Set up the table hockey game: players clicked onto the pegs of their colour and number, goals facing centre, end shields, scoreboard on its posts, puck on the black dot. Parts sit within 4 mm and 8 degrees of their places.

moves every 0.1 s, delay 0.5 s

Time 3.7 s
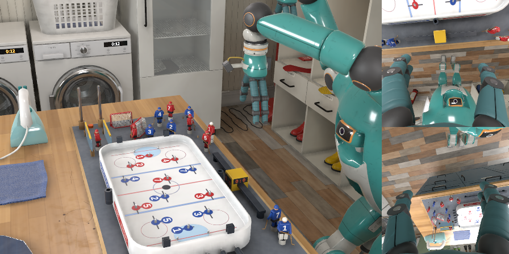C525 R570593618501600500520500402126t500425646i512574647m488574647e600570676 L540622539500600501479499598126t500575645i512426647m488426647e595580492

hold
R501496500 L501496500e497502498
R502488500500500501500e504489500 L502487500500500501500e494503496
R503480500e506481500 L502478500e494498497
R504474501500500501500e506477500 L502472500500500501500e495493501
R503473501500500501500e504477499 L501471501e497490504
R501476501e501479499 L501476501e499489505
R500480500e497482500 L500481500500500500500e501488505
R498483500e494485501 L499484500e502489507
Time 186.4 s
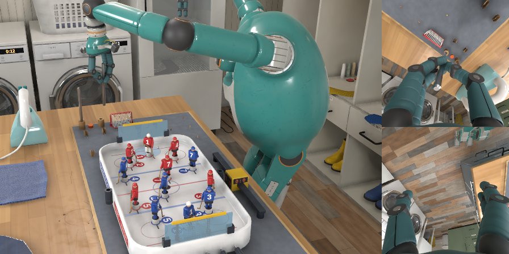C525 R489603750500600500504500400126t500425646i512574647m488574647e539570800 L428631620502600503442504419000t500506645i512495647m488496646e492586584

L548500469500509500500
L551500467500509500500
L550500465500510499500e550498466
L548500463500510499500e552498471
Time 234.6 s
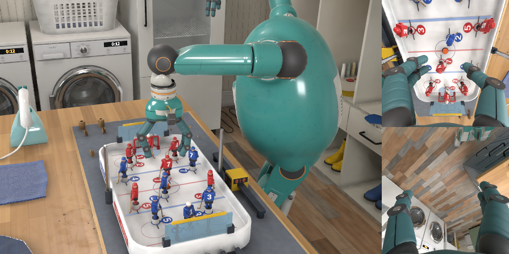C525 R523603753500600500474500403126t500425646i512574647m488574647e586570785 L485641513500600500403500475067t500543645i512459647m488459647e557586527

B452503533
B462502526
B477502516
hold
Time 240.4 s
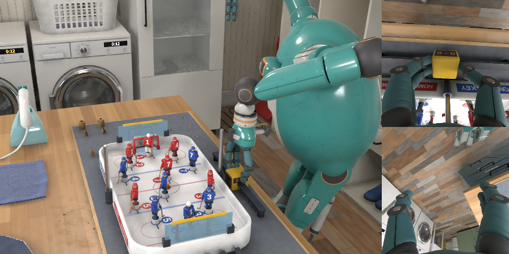C525 R540603734500600500489500401126t500425646i512574647m488574647e597570776 L533666532494600498534500406045t500531645i512469646m488469646e604581517

L498440499500501500500e490500498
L490446496500508499500e479500496
L481454493500517499500e468500494
L472471489500526498500e461502494
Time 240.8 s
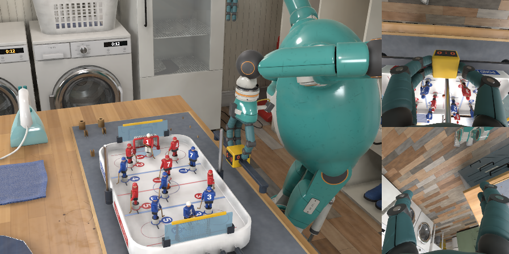C525 R540603734500600500489500401126t500425646i512574647m488574647e597570776 L533646532494600498534500406045t500531645i512469647m488469646e609582518

L464486485500533499500
L460497484500537499500
L460499483499539499500
L460501484499539500500
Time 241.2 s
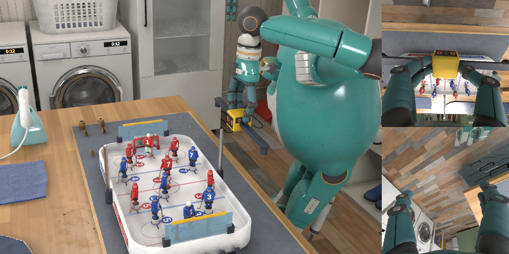C525 R540603734500600500489500401126t500425646i512574647m488574647e597570776 L532620532493600498530500405045t500531645i512469647m488469646e605582517

L459501484500538501500
L460501483501538501500
L460502483500539501500
L463505485500536501500
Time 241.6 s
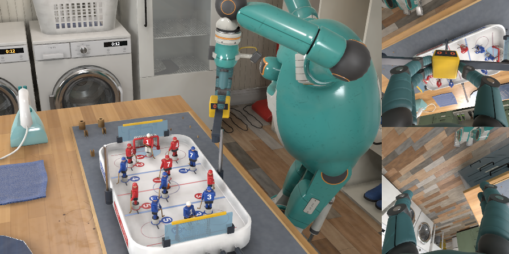C525 R540603734500600500489500401126t500425646i512574647m488574647e597570776 L517612526495600502484501401045t500531645i512469647m488469646e588583515

L469509487500530501500
L479513491500520501500
L488515495500511501500
L496512497499505501500
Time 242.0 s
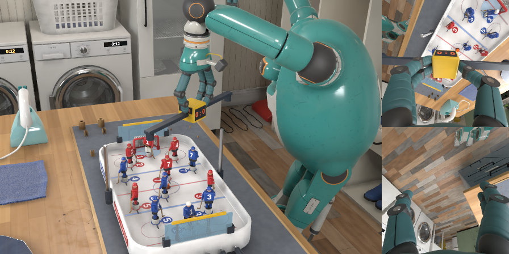C525 R540603734500600500489500401126t500425646i512574647m488574647e597570776 L500612518496600505432501427045t500531645i512469647m488469646e569585517

L499508499
L500504500
hold
hold
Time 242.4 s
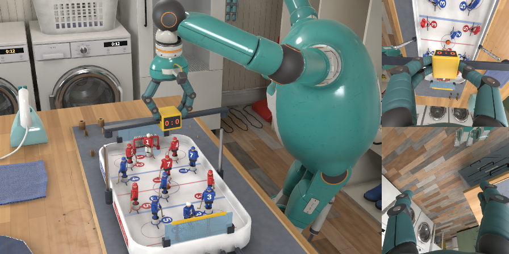C525 R540603734500600500489500401126t500425646i512574647m488574647e597570776 L487615513498600507407501463045t500531645i512469647m488469646e554588523

hold
hold
L500500500
L500502500498499500500
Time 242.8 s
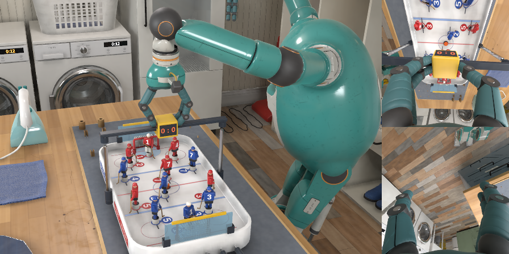C525 R540603734500600500489500401126t500425646i512574647m488574647e597570776 L486619512498600507406500467045t500531645i512469647m488469646e554589522

L500504499
L501505499498499499500
L501505500
L500505500
L500505500
L500506500
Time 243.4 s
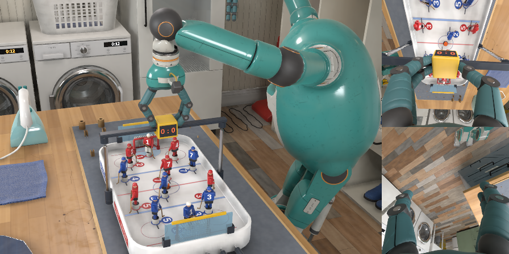C525 R540603734500600500489500401126t500425646i512574647m488574647e597570776 L485620512498600505406500466045t500531645i512469647m488469646e555589522

L500505500
L500505500
L500504500
hold
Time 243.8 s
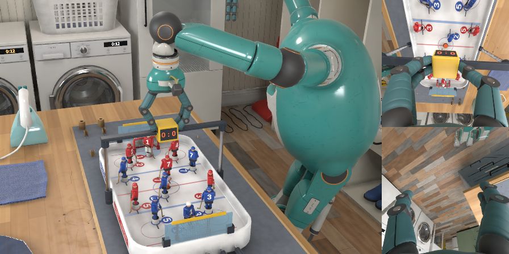C525 R540603734500600500489500401126t500425646i512574647m488574647e597570776 L486622512499600503406500466045t500531645i512469647m488469646e555589521

hold
hold
Lt500492499i500506499m500506499
L500499500t500501500i500501500m500501500
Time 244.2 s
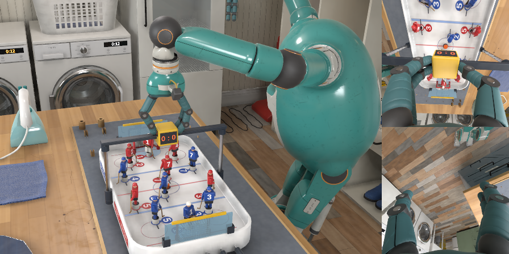C525 R540603734500600500489500401126t500425646i512574647m488574647e597570776 L486625512499600503406500466045t500531645i512469647m488469646e556590521

Lt500502500i500498500m500498500
Lt500502500i500497500m500497500
Lt500503500i500496500m500496500
L500498500t500505500i500494500m500495500
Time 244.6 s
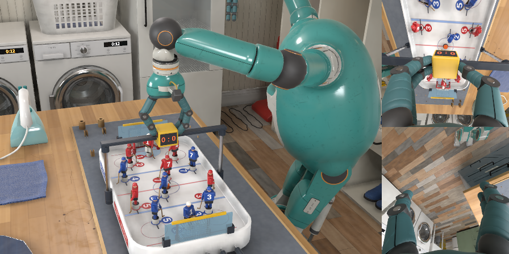C525 R540603734500600500489500401126t500425646i512574647m488574647e597570776 L486625512498600503406500466045t500531645i512469647m488469646e556590521

L500490500
L500481501i500497500m500497500
L503475503
L508474506
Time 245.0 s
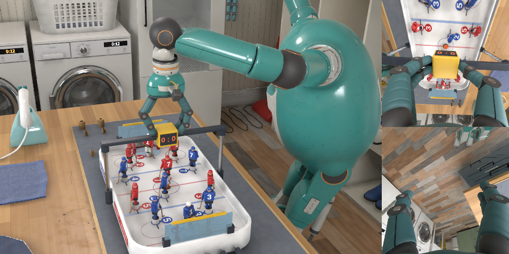C525 R540603734500600500489500401126t500425646i512574647m488574647e597570776 L486625512498600503406500466050t500534645i512467647m488467647e556590521

L520479513498500499500
L529488519
L527495518498500499500
L521498514
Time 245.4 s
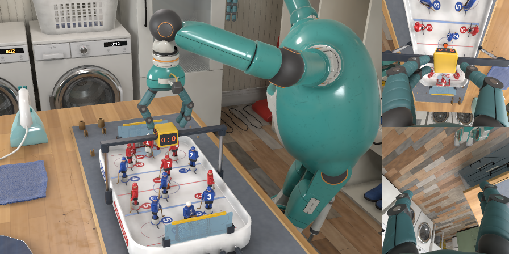C525 R540603734500600500489500401126t500425646i512574647m488574647e597570776 L486619512498600504406500466059t500538645i512462647m488463647e555589522

L512500509
L507500505500500499500
hold
hold
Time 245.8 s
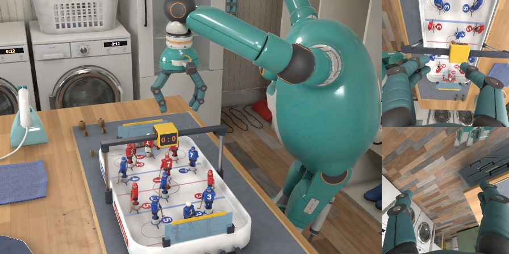C525 R540603734500600500489500401126t500425646i512574647m488574647e597570776 L495611518499600501406499466059t500538645i512462647m488463647e560586520

L500500500
hold
hold
hold
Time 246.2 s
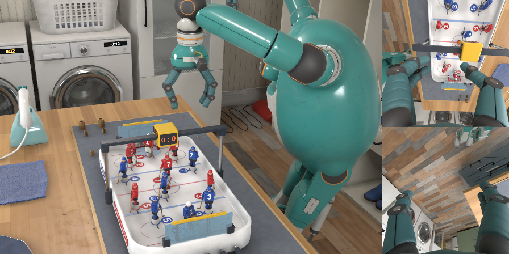C525 R540603734500600500489500401126t500425646i512574647m488574647e597570776 L500611522500600500406500466059t500538645i512462647m488463647e567585518

hold
hold
hold
hold
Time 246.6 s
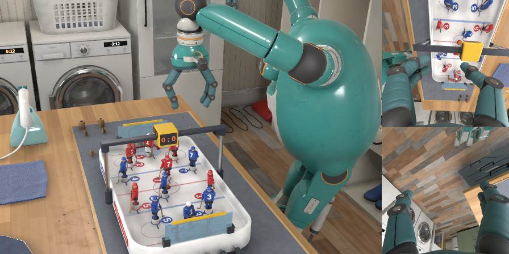C525 R540603734500600500489500401126t500425646i512574647m488574647e597570776 L500611522500600500406500466059t500538645i512462647m488463647e567585518

hold
hold
hold
hold
